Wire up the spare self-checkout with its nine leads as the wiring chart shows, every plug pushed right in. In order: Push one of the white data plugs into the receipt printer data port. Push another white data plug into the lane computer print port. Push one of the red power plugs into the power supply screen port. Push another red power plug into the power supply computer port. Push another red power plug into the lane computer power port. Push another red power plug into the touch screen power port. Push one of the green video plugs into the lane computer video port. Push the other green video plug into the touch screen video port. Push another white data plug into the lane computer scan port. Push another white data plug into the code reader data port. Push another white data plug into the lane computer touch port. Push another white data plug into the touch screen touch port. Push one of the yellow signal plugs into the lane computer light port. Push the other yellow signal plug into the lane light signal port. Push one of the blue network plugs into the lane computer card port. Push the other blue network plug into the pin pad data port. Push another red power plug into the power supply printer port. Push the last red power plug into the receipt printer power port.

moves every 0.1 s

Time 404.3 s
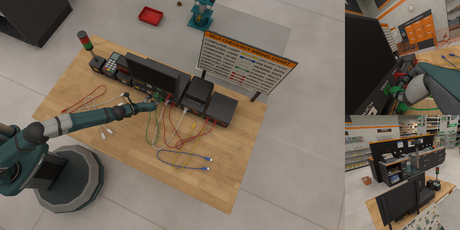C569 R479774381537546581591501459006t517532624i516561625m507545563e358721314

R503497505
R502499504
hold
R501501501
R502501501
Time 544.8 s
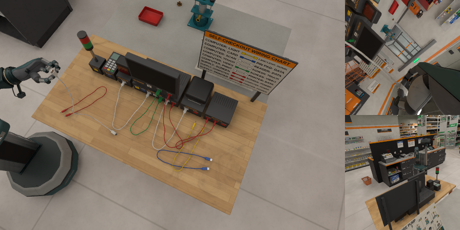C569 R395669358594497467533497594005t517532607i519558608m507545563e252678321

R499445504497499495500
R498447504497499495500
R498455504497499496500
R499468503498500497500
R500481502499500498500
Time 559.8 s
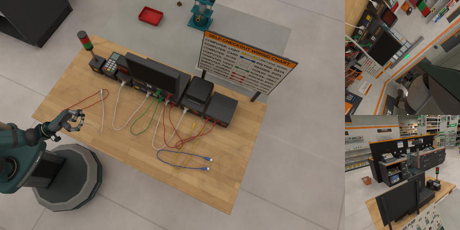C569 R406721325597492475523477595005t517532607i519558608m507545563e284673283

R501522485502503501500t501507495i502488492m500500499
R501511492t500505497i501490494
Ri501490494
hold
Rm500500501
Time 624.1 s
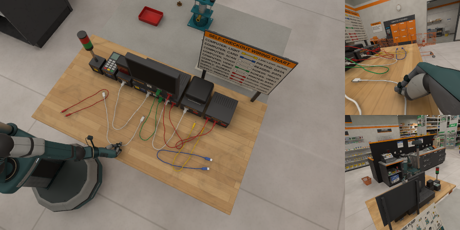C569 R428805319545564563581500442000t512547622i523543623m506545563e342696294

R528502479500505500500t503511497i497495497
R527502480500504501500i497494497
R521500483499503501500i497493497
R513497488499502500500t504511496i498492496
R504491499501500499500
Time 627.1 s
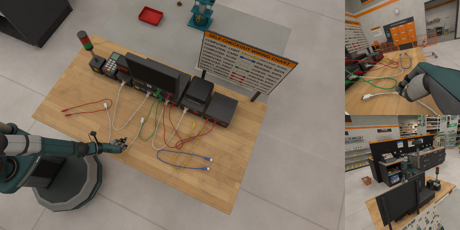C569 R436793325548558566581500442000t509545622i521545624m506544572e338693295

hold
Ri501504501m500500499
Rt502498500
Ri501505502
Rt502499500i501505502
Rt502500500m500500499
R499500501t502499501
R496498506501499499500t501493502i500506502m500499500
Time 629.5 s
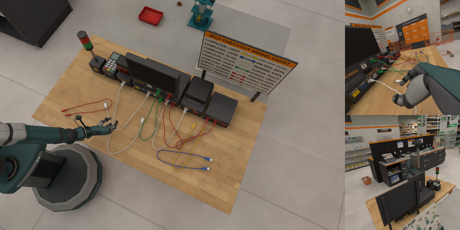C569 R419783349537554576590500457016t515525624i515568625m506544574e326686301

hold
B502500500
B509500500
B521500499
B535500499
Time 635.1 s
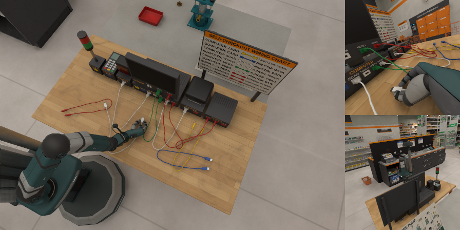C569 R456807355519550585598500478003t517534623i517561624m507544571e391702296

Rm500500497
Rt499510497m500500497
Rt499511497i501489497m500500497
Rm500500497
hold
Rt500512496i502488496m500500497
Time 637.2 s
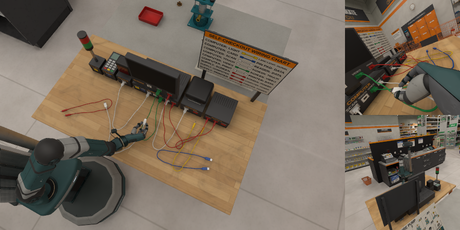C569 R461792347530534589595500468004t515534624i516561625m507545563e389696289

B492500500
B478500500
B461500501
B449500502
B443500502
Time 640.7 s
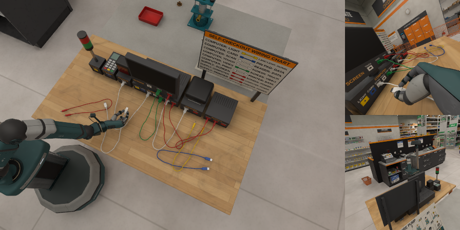C569 R430792366538534586591500459003t516534624i516561625m507545563e344701311

B454500500
B468500500
B484500500
hold
hold
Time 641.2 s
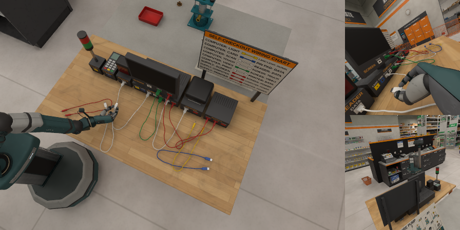C569 R417792372538534586591500459003t516534624i516561625m507545563e331701317

hold
hold
hold
hold
R507496500
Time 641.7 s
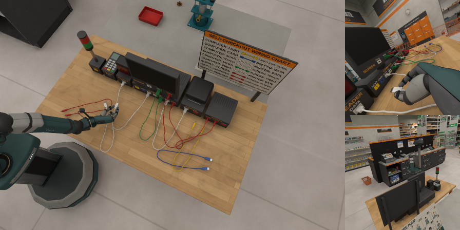C569 R417792372538534586591500459003t516534624i516561625m507545563e331701317

R517491501499501501500
R529486502498502502500
R538481502497502503500i501493498
R545480502496502503500t501508498i501491498
R549483502496502503500t501510497i501490497
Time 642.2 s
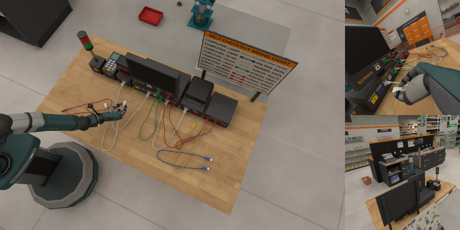C569 R433785374539539583590502457003t516534624i516561625m507545563e333702316

R551495501496502503500t501512496i502488496
R551506501496502503500t501513496i502487496m500500499
R550516501497502503500t501515495i502486495
R547520502497502503500
R539521504497501503500
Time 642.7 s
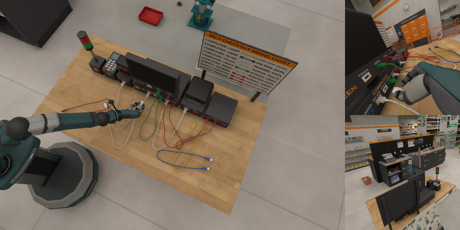C569 R458789376539546579589504454003t515535624i516560625m507545562e344717317

R530518508
R522515513499499500500
R517513517
R512511517500499500500
R508509514500499500500
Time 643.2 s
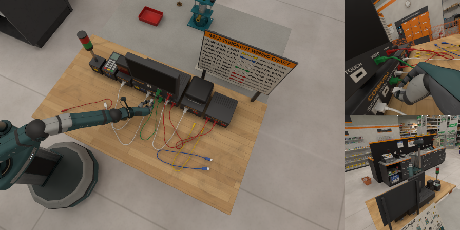C569 R469796383537549579589505455003t515535624i516560625m507545562e350734321

R505505508t501512496i502488496
Rt501507498i501492498
Rt501506498i501494498
Rm500500501
hold
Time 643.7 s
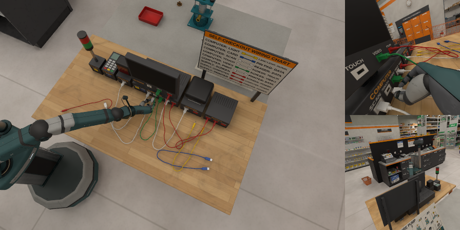C569 R471797385536549579590505456004t515534624i516560625m507545563e351738322

hold
R501498503501500498500
R502496505501499497500
R502497505
R501498503
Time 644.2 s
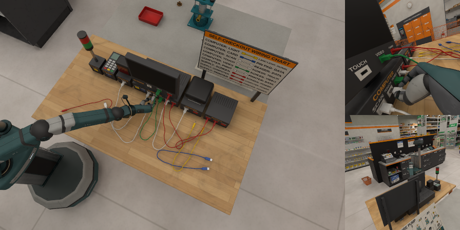C569 R471796387537547580590503457004t515534624i516561625m507545563e351739323

R501501502
hold
R502501501
R501501501
R501502501
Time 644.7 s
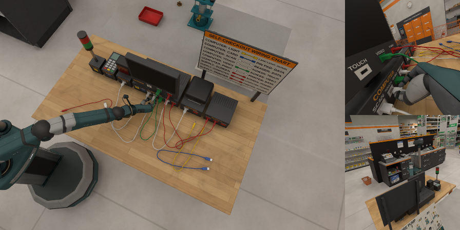C569 R472797388537547580590503457004t515534624i516561625m507545563e351741323

R502501501
hold
R501501500
R501501500
R501500500
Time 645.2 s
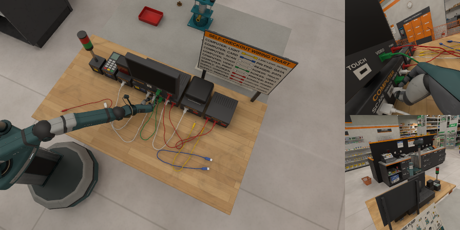C569 R473797388537547580590503457004t515534624i516561625m507545563e352743323

hold
R499499501
R499500502
R499500502t501507498i501493498
Rt501509498i501491498
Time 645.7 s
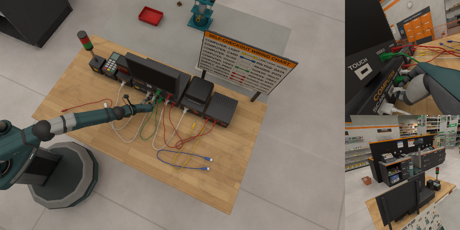C569 R472797388537547580590503457003t515534624i516561625m507545563e352742323

R501500501t501510497i502489497
R501500502t501512496i502488496
R501501502t501513496i502486495
Rt502514496i502485495m500500499
hold
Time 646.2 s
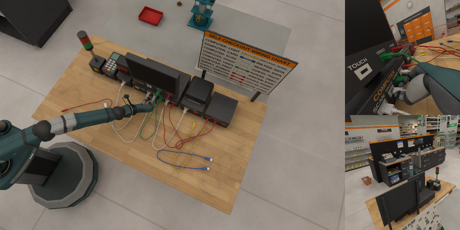C569 R473797388537547580590503457002t514535624i516560625m507545563e352743323

hold
R500500502
R500500503
R501501503
R501501503
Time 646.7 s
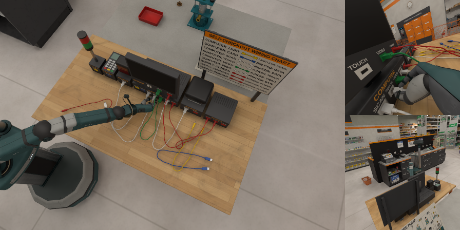C569 R473798388537547580590503457002t514535624i516560625m507545562e352743323

hold
R500500504
hold
hold
R499500503
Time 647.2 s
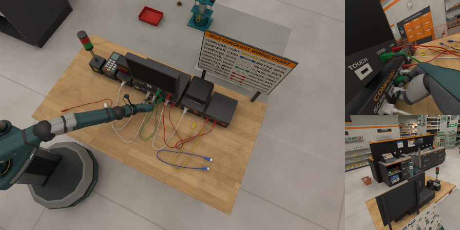C569 R473797389537547580590503457002t514535624i516560625m507545562e352744323

hold
R499499503
R499499504500499500500
R500500504
hold
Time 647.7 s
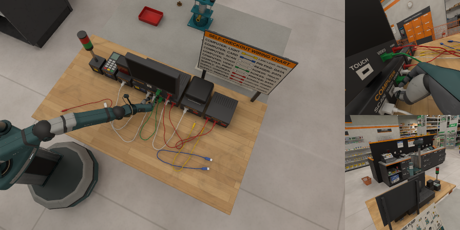C569 R472797389537547580590503457002t514535624i515561625m507545562e352743323

R500501504
R500501505
R500502505
R500502505
hold
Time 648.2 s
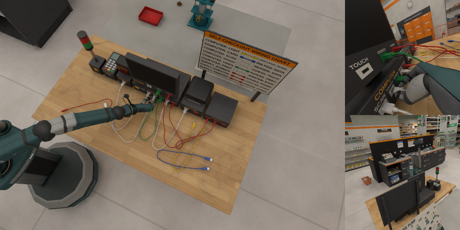C569 R473797389537547580590503457002t514535624i515561625m507545562e352743324

R499501506
hold
R500500506
hold
hold
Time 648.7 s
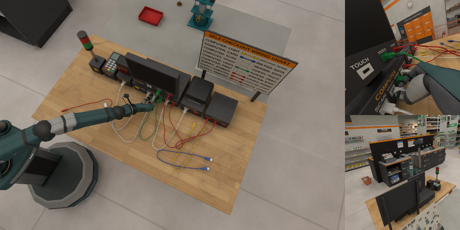C569 R472797389537547580590503457002t513536624i515561625m507545562e352744324

hold
R499501504500500498500
R499500502501500497500
R499500502501500497500
R500500503501500498500
R500501504
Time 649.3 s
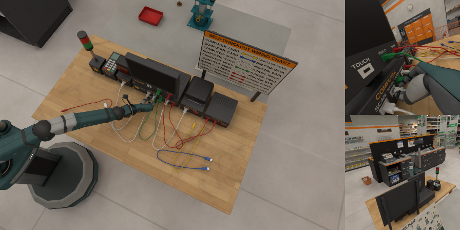C569 R472797389538545581590500457002t514535624i515561625m507545562e351743324

R500502504
R499502505499499501500
R499501505499499502500
R499499506499499503500
R500498506498499504500
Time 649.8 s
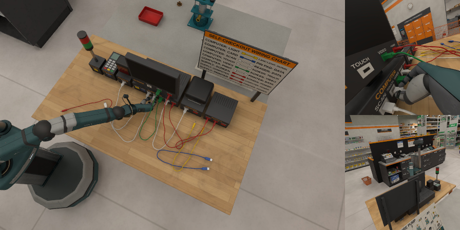C569 R472797389537546581590502457002t514536624i515561625m507545562e351743324

R500499505498499504500
R501500505499500503500
R501501505499500502500
R501502505
R500503505500499500500
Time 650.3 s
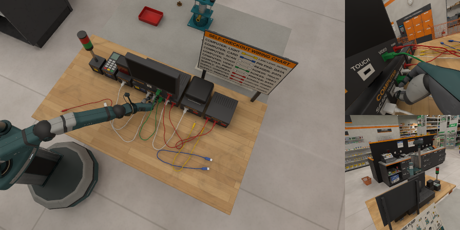C569 R473797389535550579590505457002t514535624i515561625m507545562e352744324

R499503506501499499500
R499501506501499497500
R500501506501499497500
hold
R500501505501500499500t502514495i503484494
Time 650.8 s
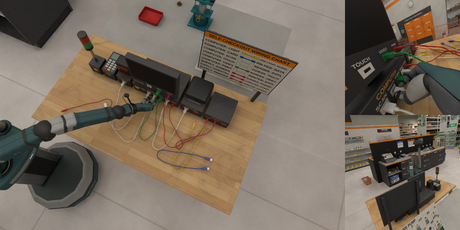C569 R473797390536548580591503458002t514535624i515561625m507545562e352744324

hold
hold
hold
R500500503t502512496i502486495
R500500502t502508498i502489497
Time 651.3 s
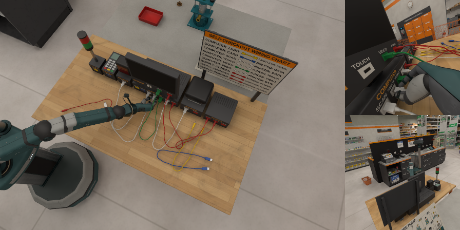C569 R473797390536547580590503457002t514536624i516561625m507545562e352744324

R500500502t501506499i501491498
Rt501505499i501493498m500500501
R500502503t501504499i501494498m500500502
R500503503t501503499i501495499m500500503
R500504503i501496499m500500503
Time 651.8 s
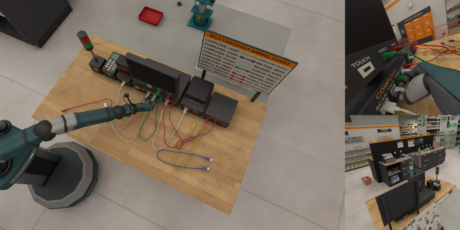C569 R473798390536547580590503457004t514534624i516561625m507544564e352744324

R500503502t501503499m500499504
R500504502
Rt500502499i500497499m499500503
Rt500502500
Rm500500502
hold
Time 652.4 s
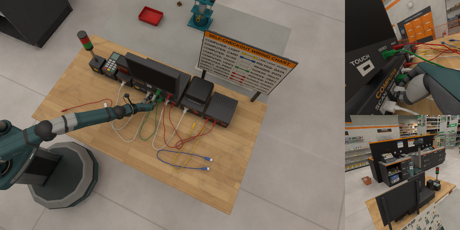C569 R473799390536547580591503458004t514534624i516562625m507544569e352746324

Ri500497500m500500502
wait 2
R500501500t500504499i501495499
Rt501510497i502489497
Rt501517494i503482493m500500497
R500500500t501521492i503479491
R500499500t500514495i502485495m500500497
R499498500t501516494i503484494m500500497
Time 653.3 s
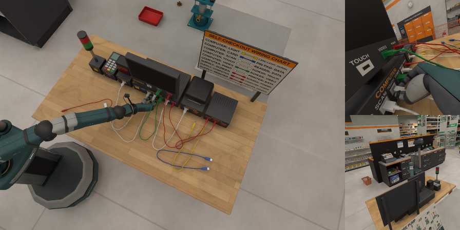C569 R473799390536547580591503458002t514535624i515560625m506544568e352746324

R499497500t501518493i503482493m500500497
Rt500512496i502487496m500500497
Rt500508498i502490497m500500497
Rt500510497i502488496
Rt501508498i502490497m500501498
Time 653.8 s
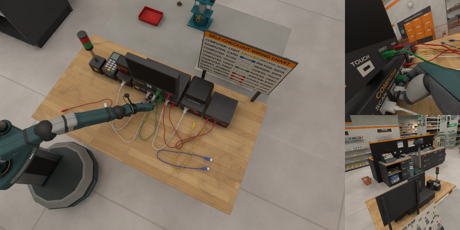C569 R473798390536547580590503458003t514535624i516561626m506544563e352745324

hold
hold
Rt500509497i501491497
R500498501
Rt500508497
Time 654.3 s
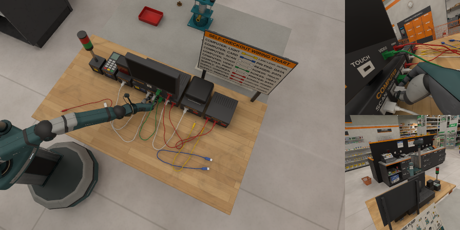C569 R473798390536547580591503458003t513535624i515561626m506545563e352745324

hold
Rt501507498
R500500502
R500500503
R500500504t501508498
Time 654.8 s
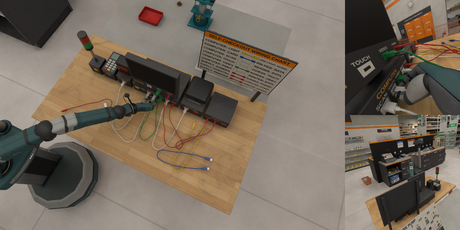C569 R473798391536547580591503458003t513534624i515561625m506545563e352746324

R500500506500499500500t502510497i502489497
R500500507t502512496i502488496
Rt502513496i502486495
Rt502514495i503484494
Rt502515495i503482494
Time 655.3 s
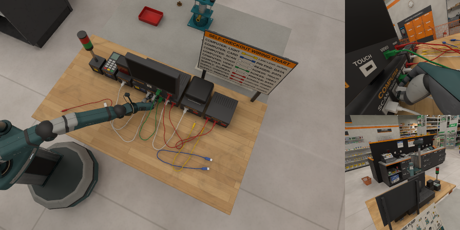C569 R473798392536547581591503458002t513536623i516561625m506545563e352747324

Rt503515495
Rt503519493i503478492
R499500505t505531486i506467484m500500501
R500500506t506536481i508462478
R500500507
R500501507i508461478
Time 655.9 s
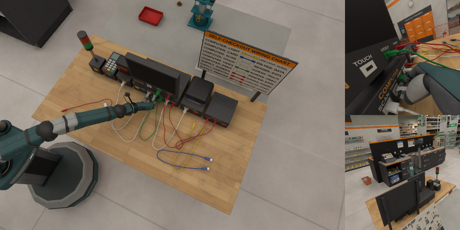C569 R473798392536547581591503458000t512538623i516561625m506545563e352748325

Rt508534482i508462478
Rm500500499
hold
R499500507
hold
hold
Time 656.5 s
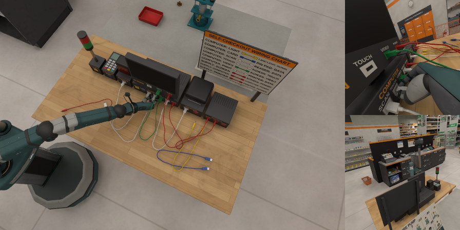C569 R473798392536547581591503458000t512538623i515561625m507545562e352749325

R500500504t504518493i504479492
R500500501t500499500i500499500
Rt500498500i500502500
Rt500496500i499504500
Rt501493500i499504499m500500502
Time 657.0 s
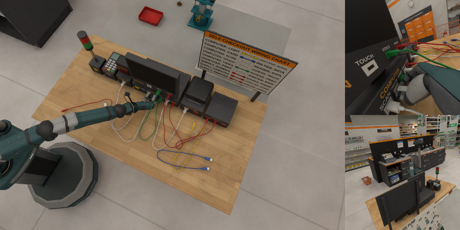C569 R473798393536547581591503458005t512535623i515565626m507545562e352748325

R499500499t502492501m500497504
R497501492500501500500t503493501i500503499m500500506
R494501485t503494502i501499500m500498506
R493500482500502500500t502495501i500499500m500500507
R493500483t501498501
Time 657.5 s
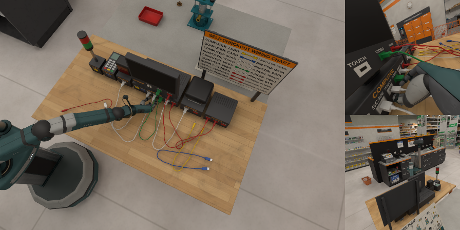C569 R471798387537547580590503457013t515526624i515567625m507543571e351741323

R495500490t500501500m500501504
hold
hold
hold
R502500502
R504500505
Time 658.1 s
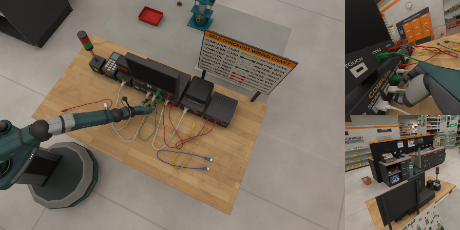C569 R471798385538547580590503456012t515527625i515567625m507544574e351739322

R504501507
R503501506
hold
R501499501500500500500
hold
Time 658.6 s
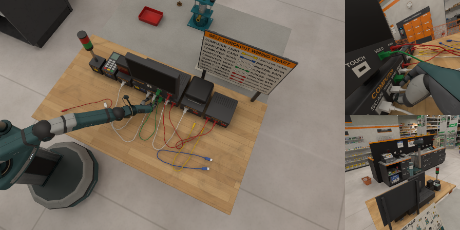C569 R472799388537547580590503457012t515528625i515567625m507544574e352742323

R500500500
hold
hold
Rt499505500i500496500
hold
Rt500505500
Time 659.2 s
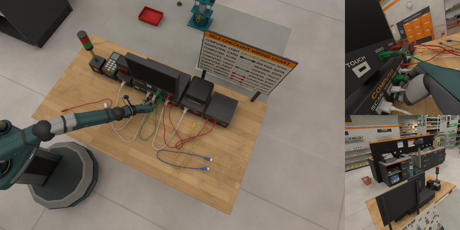C569 R472799388537547580590503457007t515531625i515563625m507544574e352742323

Rt500505500i500496500
Rt500505500i500496500
Rt500503500
Rt501505498i501496498
Rt502511496i502490496m500500497
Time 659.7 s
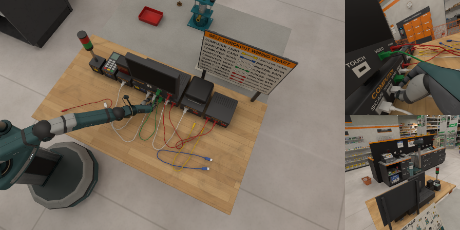C569 R472799388537547580590503457003t515534625i515562625m507544574e352742323

Rt502516494i503485495
Rm500500497
Rt501514495m500500497
Rm500500497
Rm500500497
hold
Rm500500497
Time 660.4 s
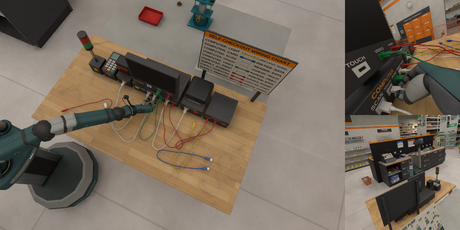C569 R472799388537547580590503457002t515536624i517561625m507544567e352742323

hold
hold
Rm500500497
hold
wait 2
R499499501
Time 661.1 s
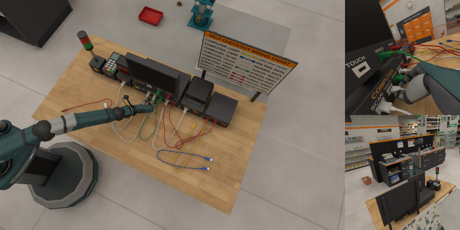C569 R472799388537547580590503457002t515536624i517561625m507544563e352742323

Rt502515495i502485494m500501499
R498499501
hold
R499499502
R499499503
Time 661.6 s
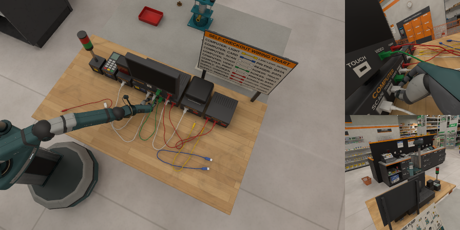C569 R472798388537547580590503457002t516536624i517561625m507545562e351742323

R499500504500499500500
R499500505
hold
hold
R500500506t504524490i504475490m500500501
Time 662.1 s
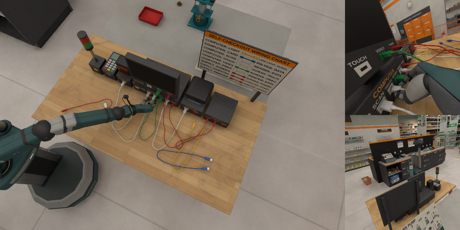C569 R472798388537547580590503457002t515536624i516561625m507545562e351742323

R500500508t505535481i506465481
R500501509t506536481i508465481
R500501510500499499500i508464480
R500501510
R500500510
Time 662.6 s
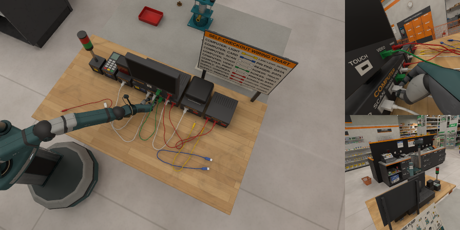C569 R472799389536547580590503457001t514537623i515561625m507545563e352744324

R500500510500499500500
Rt506535481
hold
R500500509
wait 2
R500499506
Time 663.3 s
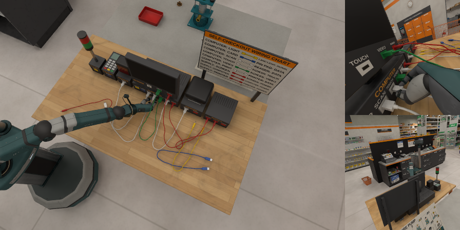C569 R472799389536547580590503457000t513538623i515562625m507545563e352744324

R500498502500500500500
hold
R499498504
R499498504
hold
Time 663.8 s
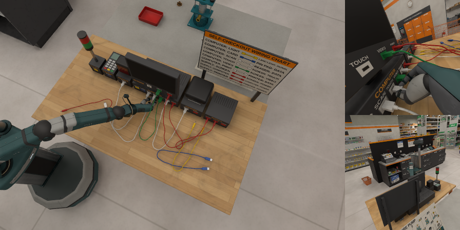C569 R472798389536547580590503457001t513538623i515561625m507545563e351743324

R500498506500499499500
R500499507
R499500509
R499502510
R499501510500499500500
